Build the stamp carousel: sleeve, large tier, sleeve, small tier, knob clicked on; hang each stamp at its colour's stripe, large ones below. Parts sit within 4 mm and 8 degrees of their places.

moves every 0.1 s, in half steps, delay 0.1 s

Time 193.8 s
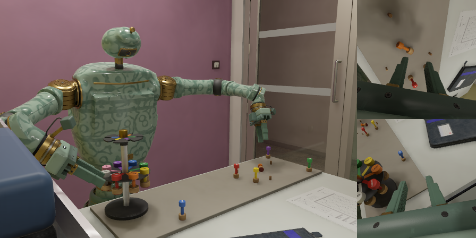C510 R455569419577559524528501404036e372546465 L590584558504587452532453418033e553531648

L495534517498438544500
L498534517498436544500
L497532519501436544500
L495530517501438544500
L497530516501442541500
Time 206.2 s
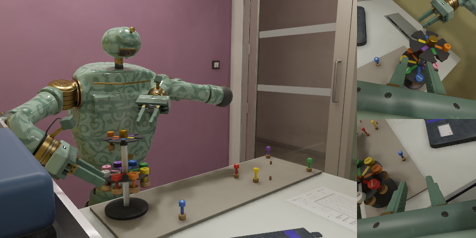C510 R455569419577559524528502404036e372546465 L474549486479550416403495522032e548535567

L607510545504472501500
L607508545506472502500
L607508545506472502500
L607508545504472501500
L606510546504470501500
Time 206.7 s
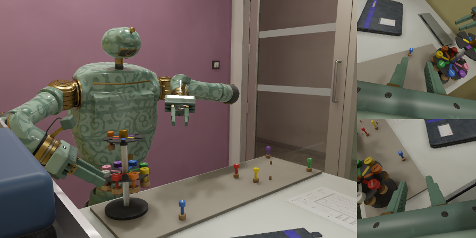C510 R455569419577559524528501404036e372547465 L503552498499553415400493496032e558535590

L606510546506470502500
L605510548507472501500
L602514553507472501500
L597518559504472501500
L590522567504470501500
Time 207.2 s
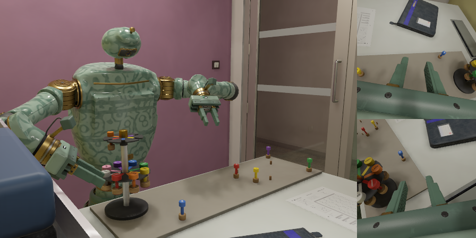C510 R455569419577559524528502404036e372547465 L532555510520558421405492469032e561534613

L582528573506470502500
L574532579506472502500
L569536585504472501500
L565538587504472501500
L562538587504472501500
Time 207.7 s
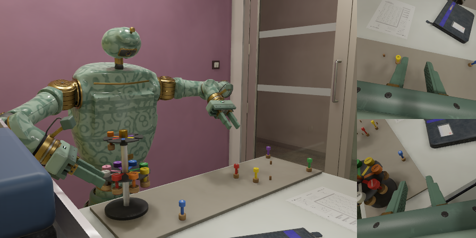C510 R455569419577559524528502404036e372547465 L554563530539561432417492445032e557533636

L562538587506472502500
L563540588506472502500
L563540588506472502500
L563538588506472500500
L562538590506472500500
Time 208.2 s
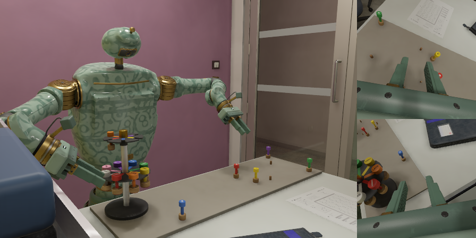C510 R455569419577559524528501404036e372547465 L572574554554565447434493425032e548529655

L561538588506474502500
L561538588506472502500e474490533
L561538588504472501500
L559536587504472501500
L557536583506474502500
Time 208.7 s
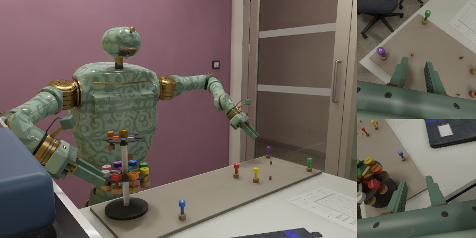C510 R455569419577559524528501404036e372546465 L589585578564568465456496410032e540525665

L545528567504480501500
L530518545503486500500
L514508523
L503502508500498500500
hold
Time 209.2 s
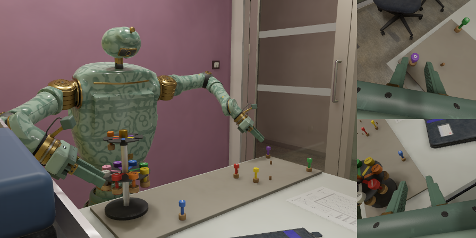C510 R455569419577559524528501404036e372546465 L600592593568570478471499404032e538523667

hold
hold
hold
L499498499
hold
L499498499
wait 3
L511512497
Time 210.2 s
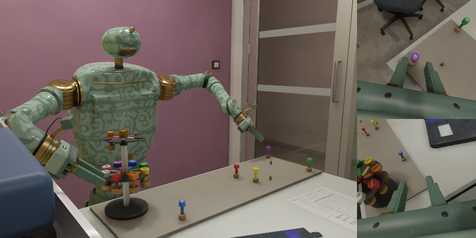C510 R455569419577559524528501404036e372546465 L599592593568570478471498404032e538523667

L525526493
L531532493
L529530494
L524524494500498500500
L517518496
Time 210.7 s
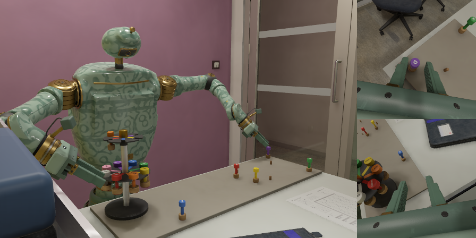C510 R455569419577559524528501404036e372546465 L605598591568570478471498404032e542526663

L508510499
hold
hold
L500498500500500500484
L500498500
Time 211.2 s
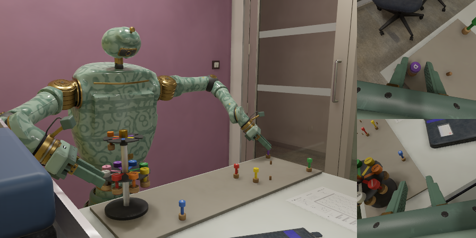C510 R455569419577559524528501404036e372546465 L608601591568570479472498404032e544527661

hold
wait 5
L500498503
hold
hold
hold
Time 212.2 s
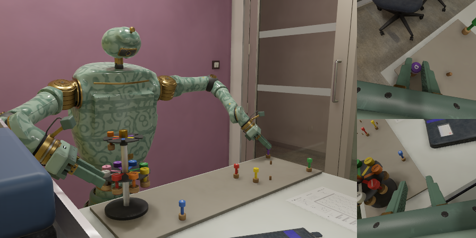C510 R455569419577559524528501404036e372546465 L608601591568570479472498404019e544527661

L491482489500504500500
L479466476500510500500
L456462453500520500500
L436468430500530500500
L427470419500534500500e505508494
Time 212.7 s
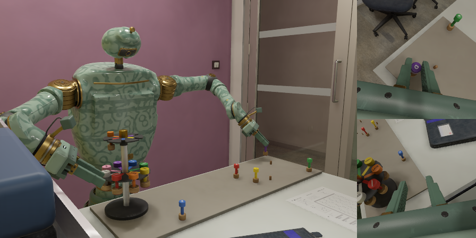C510 R455569419577559524528501404036e372546465 L601594583565570471461498408019e543526662

L424470417500536500500e508512491
L423470418500536500500
L422474420499536501500
L423472418499536501500
L424470419500534500500
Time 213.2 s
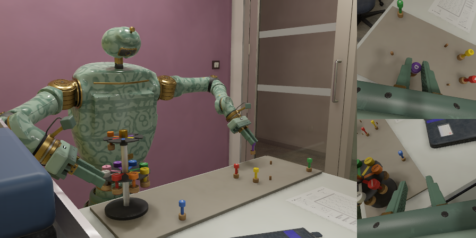C510 R455569419577559524528501404036e372546465 L580586561552570451433498426019e546528658

L423470421500534500500
L423470421499536501500
L423470421499536501500
L422470422500534500500
L419470423500536500500
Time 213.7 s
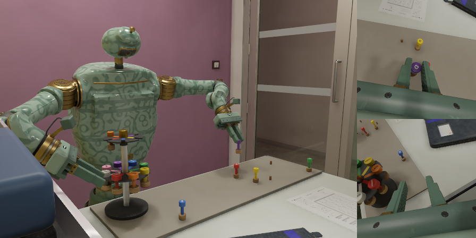C510 R455569419577559524528501404036e372546465 L559578539534570437413498452019e553533647

L416470423499536499500e527510428
L413470426499536499500
L412470430500536500500
L410470433499536501500
L410468436499536501500
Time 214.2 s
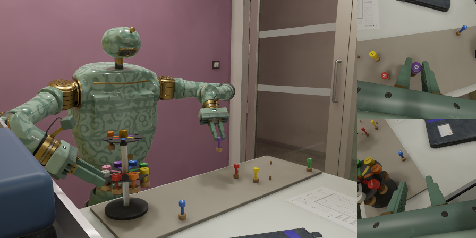C510 R455569419577559524528501404036e372546465 L535570519511570429401499483019e560536626

L408470437499536501500
L408470437499534501500
L409470440500534500500
L409470440500536500500e487484409
L407468439499536501500
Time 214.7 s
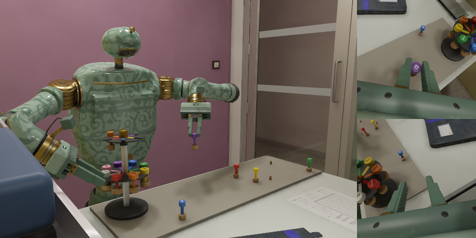C510 R455569419577559524528501404036e372546465 L510562502487570430401499517019e561535601

L409468440499536501500
L410470442499536501500
L410470442497534500500
L412470443499534499500
L416470447500532500500
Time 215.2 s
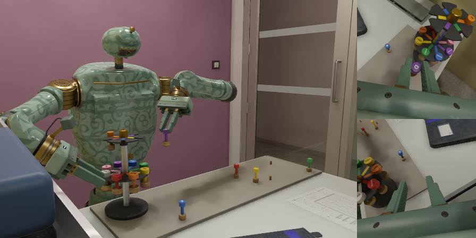C510 R455569419577559524528501404036e372546465 L485554485464569437413499548019e553532576

L434476457499526501500
L454484470499518501500
L478492486
hold
hold
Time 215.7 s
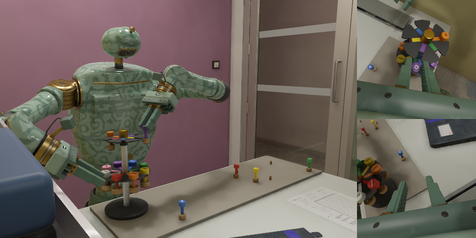C510 R455569418577559524528501404036e372546465 L472550477454569445422498563019e543530561

hold
hold
hold
L488500492
L479502484
L476504482501500499500
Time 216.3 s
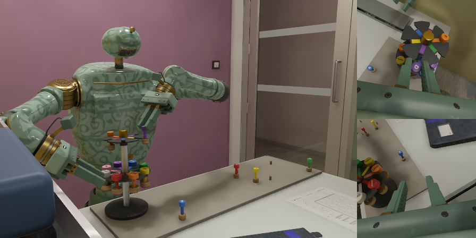C510 R455569419577559524528501404036e372546465 L470550476454569444422498563019e542530560

L479504484
L481504486
L484504488
L490504494
L496502499
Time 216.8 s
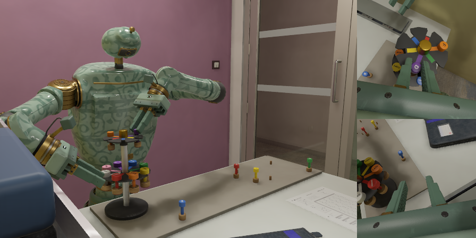C510 R455569418577559524528501404036e372546465 L465551471454570445422498563019e537530555

hold
L500500503500502500509
hold
hold
hold
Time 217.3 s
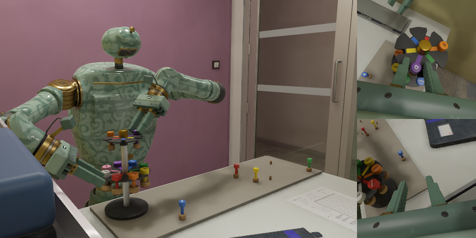C510 R455569418577559524528501404036e372546465 L465552471454570445423498563028e537530555

hold
hold
L511482512
L526470528500498500505
L551478542499492501500
L571498550497484500500
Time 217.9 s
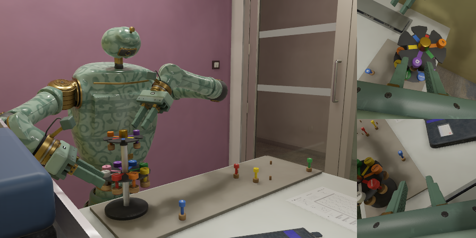C510 R455569418577559524528502404036e372546465 L469548475454570445422498562033e540529557

L584520547497478500500
L588536546497474500500e553518582
L589542544497474500500
L589542544497474500500
L588544543497472500500
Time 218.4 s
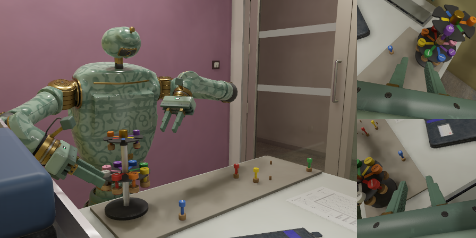C510 R455569419577559524528502404036e372546465 L492556487467567434410500544033e554532577

L588542543496472502500
L588542546496472502500
L588542546496472499500
L589542544496474499500
L589542544497474500500
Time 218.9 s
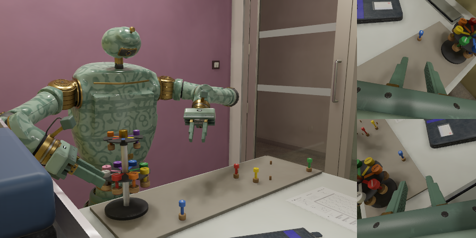C510 R455569419577559524528501404036e372546465 L517568499486564425402500519033e560540601

L589542547497472500500
L589542547497472500500
L588542546497472500500
L589542544497472500500
L589542547494474500500
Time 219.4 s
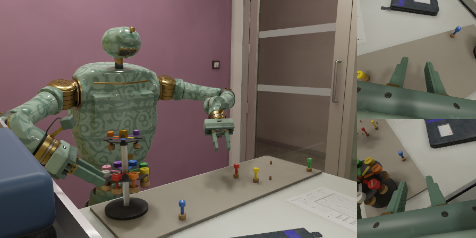C510 R455569419577559524528501404036e372546465 L542580511506562422400499493033e559543622

L589540547494474500500
L588540546497472500500
L582538543497474500500
L564530536497480500500
L544520526499486499500
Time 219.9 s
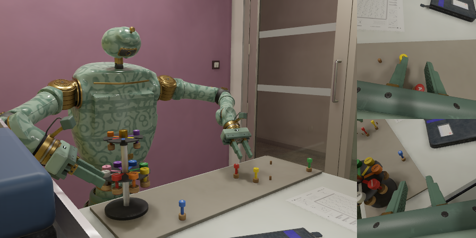C510 R455569419577559524528502404036e372546465 L565591523524559423405498469033e556543636

L523508513499492499500
hold
hold
hold
hold
L503510487
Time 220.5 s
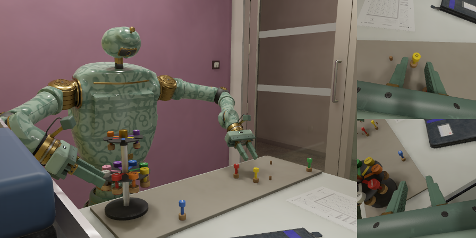C510 R455569419577559524528501404036e372546465 L569593526528558424407498464033e556543638

L510520474
L511526467
L511526467
L508520473
L506514481
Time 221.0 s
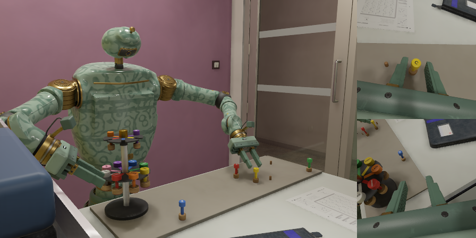C510 R455569419577559524528501404036e372546465 L572599518528558424407498464033e557547631

L504506490
hold
hold
L500498503500500500483
hold
hold
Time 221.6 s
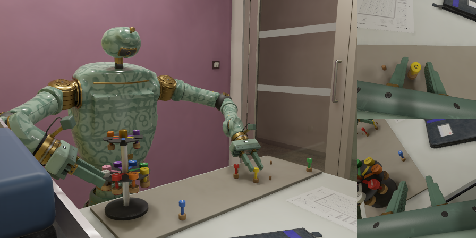C510 R455569419577559524528501404036e372546465 L573600516528558424407498464033e557549628

hold
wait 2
L491482495500502500500
L478464486500506500500
L454458470500512500500
L429458456500516500500
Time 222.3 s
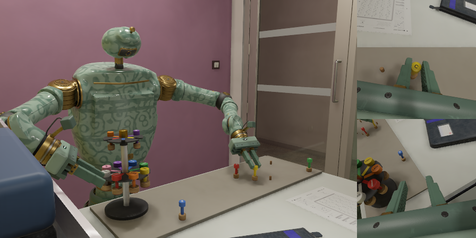C510 R455569419577559524528501404036e372546465 L571596515526558423406498466019e557548628

L419460450500518500500
L416460447500520500500
L415458448500520500500
L415458448500520500500
L415458448500520500500e503492436
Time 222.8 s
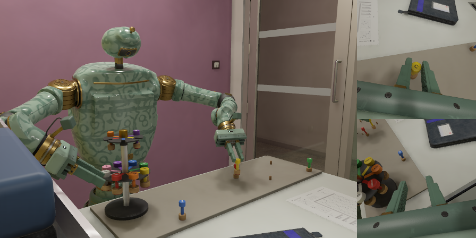C510 R455569419577559524528501404036e372546465 L550585501513559420402498483019e559549616

L415460448500520500500e502488435
L416460450500520500500
L416458450499520501500
L416458450499520501500
L416458450500518500500
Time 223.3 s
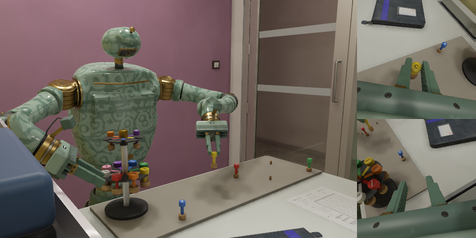C510 R455569419577559524528501404036e372546465 L526574487498558419400498502019e558546598

L416458450500518500500
L416458450500520500500
L418458451500520500500
L415458451499520501500
L415458451499520501500
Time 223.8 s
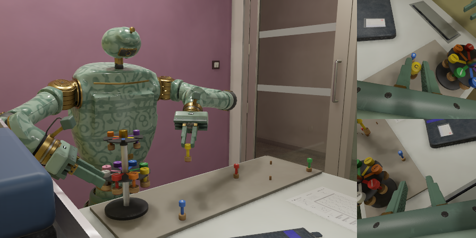C510 R455569419577559524528501404036e372546465 L504563473483559421402498520019e553541577

L418458451499520499500
L421460454499518499500
L424462456499518501500
L440470465499514501500
L459478477500508500500
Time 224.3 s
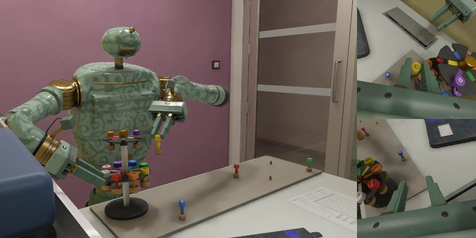C510 R455569419577559524528501404036e372546465 L481553460469558425407498537019e541534559

L480488490500504500500
hold
hold
hold
L486500506497500500500
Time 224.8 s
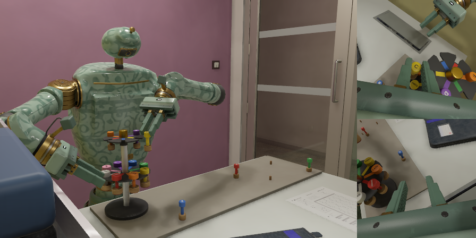C510 R455569419577559524528501404036e372546465 L476550457466558427409498541019e537532554

L472500513
L470502513
L475504510
L478506510
L479504508
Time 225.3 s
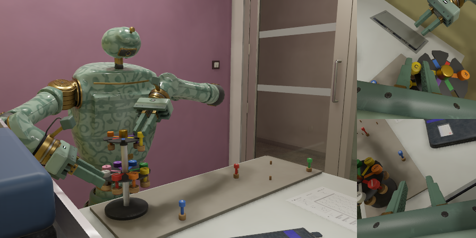C510 R455569419577559524528501404036e372546465 L470551459465558426409498541019e536533553

L486504506
hold
hold
L500500500500500500509
hold
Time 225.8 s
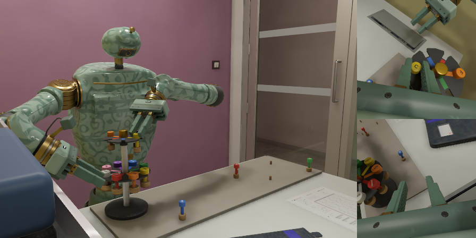C510 R455569419577559524528501404036e372546465 L467552460465558426409498541019e535533553

hold
hold
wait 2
L507486517
L519476530500500500505
L548484524504494498500
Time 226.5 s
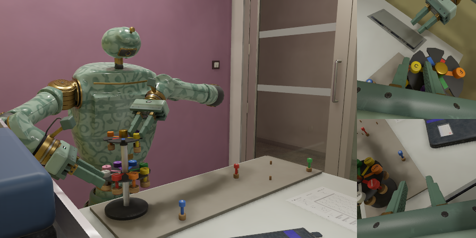C510 R455569418577559524528502404036e372546465 L468551461466558426409498541028e536533554

L571502507510488498500
L583524485513482498500
L583544472514480496500
L573564472515480495500
L560580478515480495500
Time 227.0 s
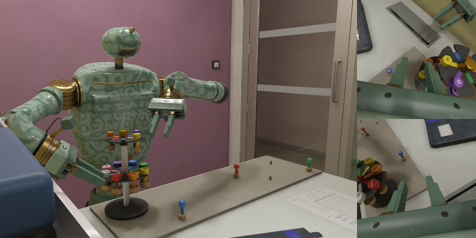C510 R455569419577559524528501404036e372546465 L486554461475565428405497530033e541531559

L546590485514478496500
L535594491514478496500
L528594493514480496500
L522590496513482498500
L515572498510486498500
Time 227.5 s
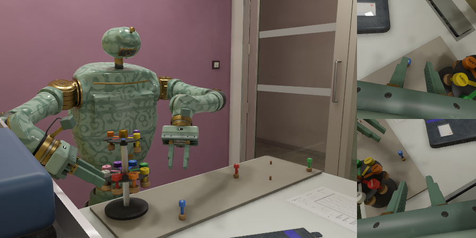C510 R455569419577559524528501404036e372546465 L498579456491575435401497510033e538539556

L510548498505490497500
L506522500
L501504501
hold
hold
